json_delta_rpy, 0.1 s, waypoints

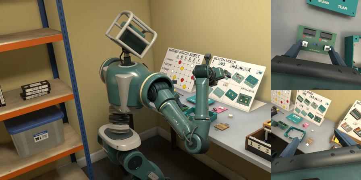R 319 -345 346, 81 35 -48, 55 -75 37, 110. L 414 86 36, 47 1 -88, 1 -100 0, 81. Base. Camera -654 -1226 828, 47 80 -37, 84 -53 -9

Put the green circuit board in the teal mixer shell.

{"left": {"position": {"x": -0.2, "y": -2.0, "z": 12.0}, "rotation": {"roll": -0.2, "pitch": 0.0, "yaw": -0.8}, "grip": 0.65}, "base": {"forward": -0.1, "left": 0.0, "turn_left": 0.0}}
